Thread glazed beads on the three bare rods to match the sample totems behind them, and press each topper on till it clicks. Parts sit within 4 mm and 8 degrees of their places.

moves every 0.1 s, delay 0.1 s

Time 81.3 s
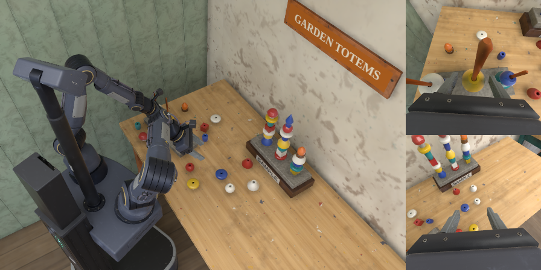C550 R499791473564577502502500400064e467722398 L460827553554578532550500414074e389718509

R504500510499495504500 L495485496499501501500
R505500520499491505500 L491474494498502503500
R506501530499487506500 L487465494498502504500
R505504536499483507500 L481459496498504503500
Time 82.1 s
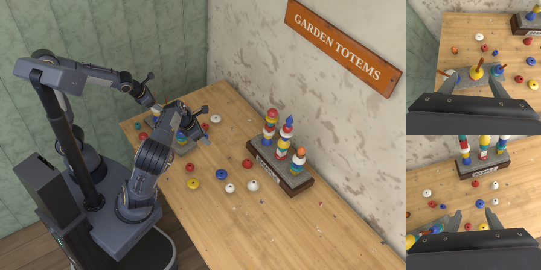C550 R504795495548586518537499407056e463717411 L448802553552582525543500410074e357715514

R502510535499480503500 L464470523500504500500
R501511533499480502500 L461474526500503499500
R500511532499480502500 L458477529500502498500
R500512530499480502500 L456482531501501498500
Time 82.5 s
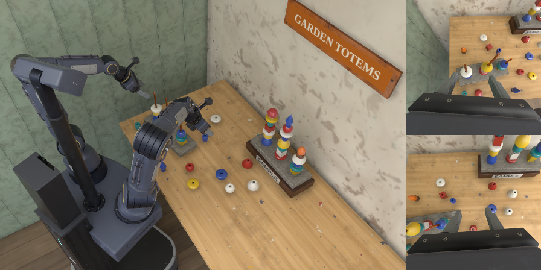C550 R504799509538588528561499421056e462714423 L433790563554581522538500407074e341717510

R501513529500480501500 L454485532501500498500
R501513527500480501500 L453490531502498498500
R500513526500480500500 L452494530502497497500
R500513525501480500500 L453499529502497497500
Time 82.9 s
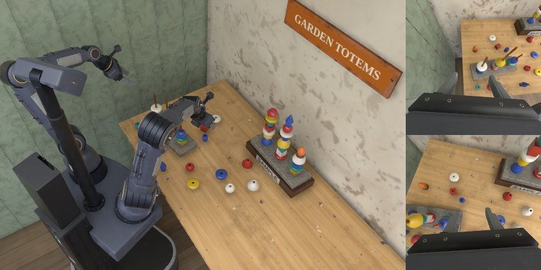C550 R505805522527589536581500441056e464715435 L414785576556579524539500408074e332718505

R500513524501480500500 L456504527501496497500
R501513522501480500500 L466509522501496498500
R501514521501480500500 L476512518501497499500
R500514520501481500500 L489512511501498500500
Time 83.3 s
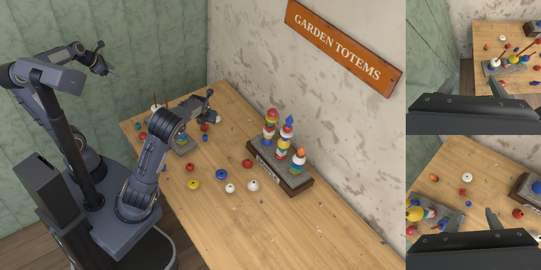C550 R505811532515589543594500467056e471718443 L397787587558576527543499410074e331718503

R500515519502480500500 L496510507
R500514518502480499500 L500506502
R501514517503480499500
R499514516503481500500
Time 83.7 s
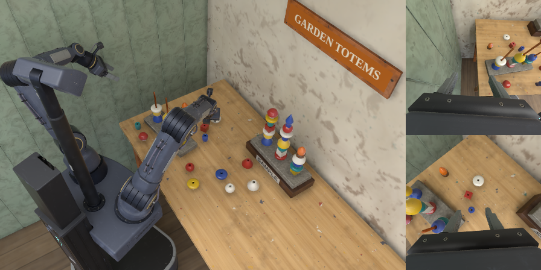C550 R505817541503588547600500495056e480724449 L396791590558576529545500410074e334718505

R499515515503481501500
R499515514502480500500
R500515514503480500500
R500515513503480501500
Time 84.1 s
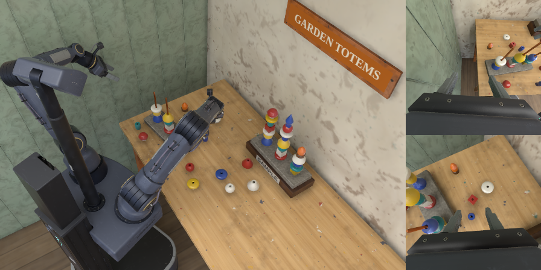C550 R505824547489586549597500523056e491732453 L396791590558576529545500411074e334718505

R499516512503480501500
R499516511503481501500
R499516511503481502500
R499516510503481502500
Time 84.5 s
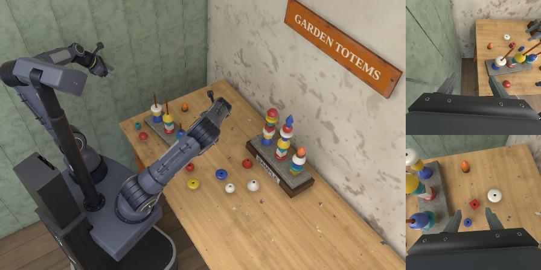C550 R505831553473584547587500549056e501744457 L396791590558576529545500410074e334718505

R499517509504481502500
R499517508504481502500
R499518507503481503500
R498518506502482503500
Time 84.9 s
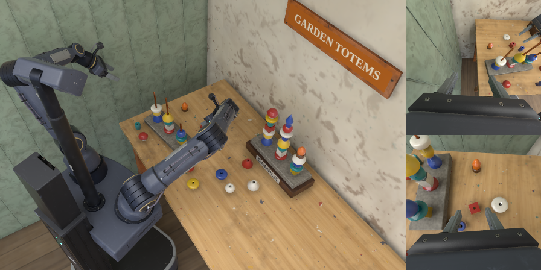C550 R505838557458581541570500571056e508757463 L396791590558576529545500411074e334718505

R498518505502484503500
R498515504502489502500
R498510502502493501500
R498505500
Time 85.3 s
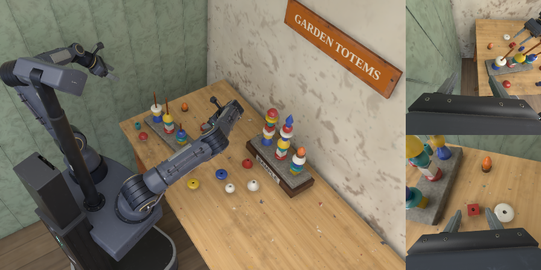C550 R504845559447578534554500584056e510770470 L396791590558576529545500411074e334718505

hold
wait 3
R500499499
R501499499
hold
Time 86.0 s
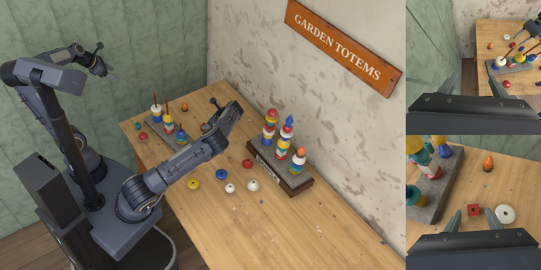C550 R504846559447578533553500585056e510772470 L396791590558576529545500410074e334718505

hold
hold
R497505500
R495511502
R494514502
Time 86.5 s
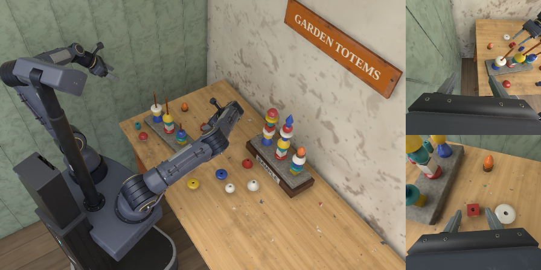C550 R504847559447578533553500585056e510772471 L396791590558576529545500410074e334718505

R495513502500500500500
R495513502
R495513503500500500460
R496510502500500500460
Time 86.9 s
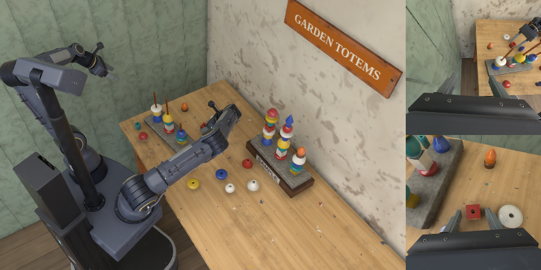C550 R502853560447578533553500585056e510776472 L396791590558576529545500410074e334718505

R497506501500500500460
hold
R499500499500500500460
R499499499500500500467
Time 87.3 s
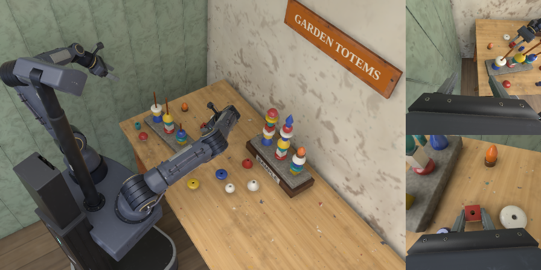C550 R501856561447578533553500585032e510778474 L396791590558576529545500410074e334718505

hold
hold
R500499499
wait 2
R500494499500502500500
R500486498500504499500 L500499500
R500473498499507498500
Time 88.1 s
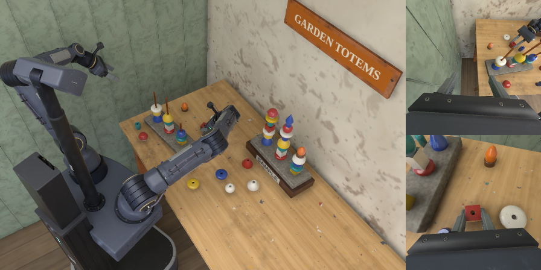C550 R501854561447578534554500584031e510777473 L396791590558576529545500410074e334718505

R498463499498510497500
R494455501496514496500
R490452502496516495500
R486452505496517495500
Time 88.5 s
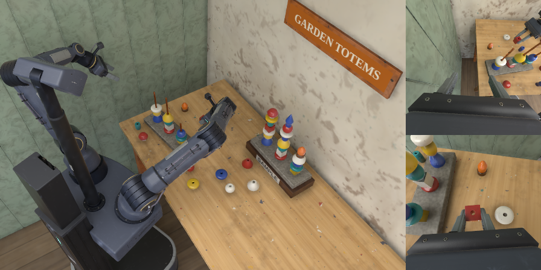C550 R499839561457582539567500574031e507763469 L396791590558576529545500410074e334718505

R484456505496518496500
R481459507496518498500
R480461507496518498500
R478464507497518498500
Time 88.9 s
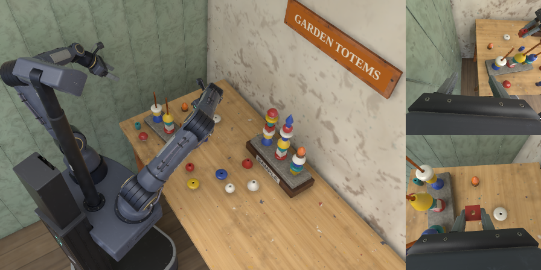C550 R492821564472586543584500554031e496745467 L396791590558576529545500411074e334718505

R477465506497519498500
R476468506498519499500
R476471506498519500500
R475473506499519500500
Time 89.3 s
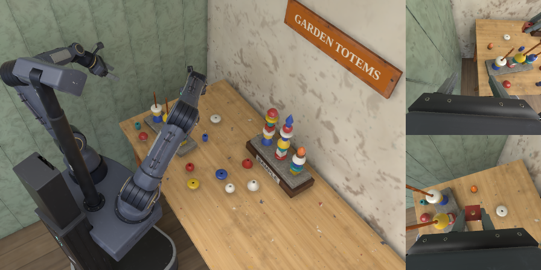C550 R483808567486588545595500530031e482733466 L396791590558576529545500411074e334718505

R475475506500519500500
R475477505501520500500
R475480504501519500500
R475481504501519500500
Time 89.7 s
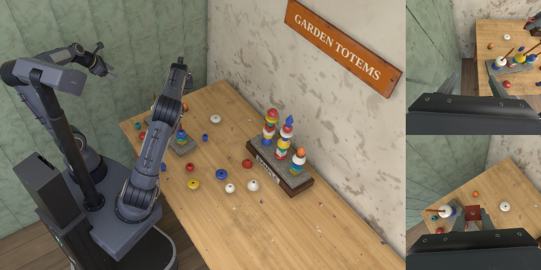C550 R473798570499588548600500502031e469726466 L396791590558576529545500411074e334718505

R476483504502519500500e464491503
R476485503503519499500e463493502
R476488502503519499500
R477490501503519499500
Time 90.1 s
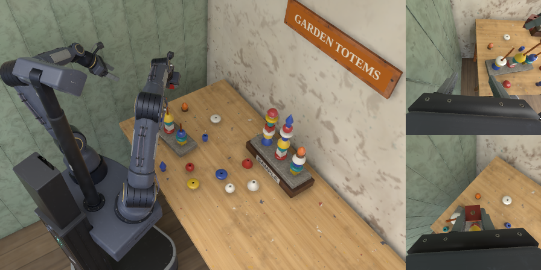C550 R462791572513587549597500475031e455722467 L396791590558576529545500411074e334718505

R477492501503519499500
R477495500504519498500
R478496499504519498500
R480498499504518497500
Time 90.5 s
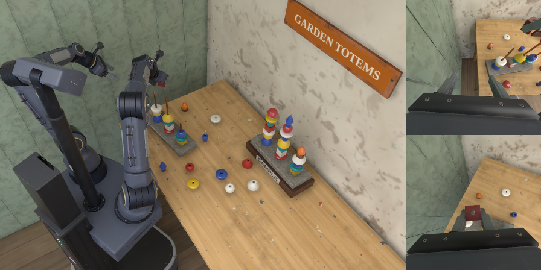C550 R453789573527584547587500450031e441722468 L396791590558576529545500410074e334718505

R481501498505518497500
R483505498505517496500
R486507498504516496500
R491507499502512497500
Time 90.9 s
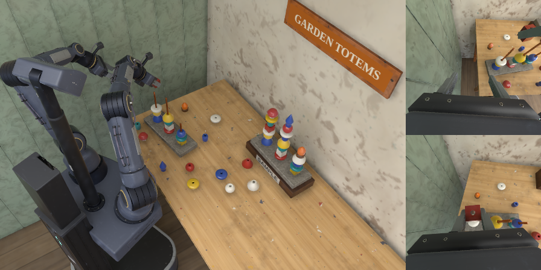C550 R445790572543579543571500430031e426724470 L396791590558576529545500411074e334718505

R495506499502507499500
R498504499501503500500
hold
hold
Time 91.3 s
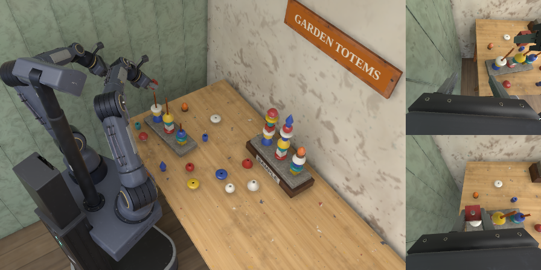C550 R443793573548578541564500424031e420727473 L396791590558576529545500410074e334718505

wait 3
R501498497 L501499498
hold
hold
L500499498
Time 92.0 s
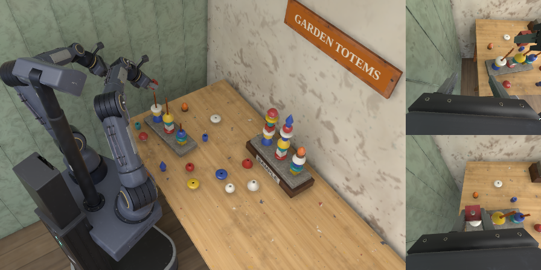C550 R443792572548578541565500424031e420727472 L396791590558576529545500410074e334718505

hold
R500501499
R499506498
R499512498
R499515498
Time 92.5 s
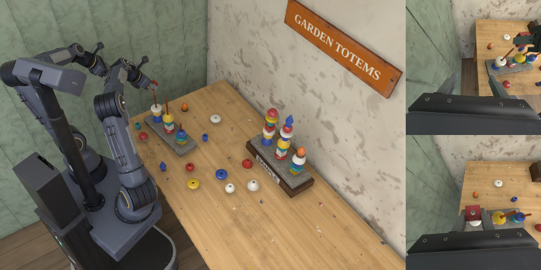C550 R443794572548578541565500424031e420727473 L396791590558576529545500410074e334718505

R500516499
R500516498
R500516498
R500520498
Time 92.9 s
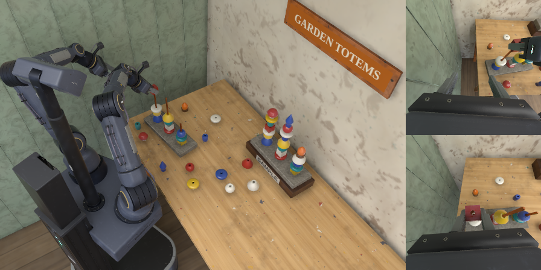C550 R443801572548578541565500424031e418729474 L396791590558576529545500410074e334718505

R500525499
R500528498
R500528498
R500530498
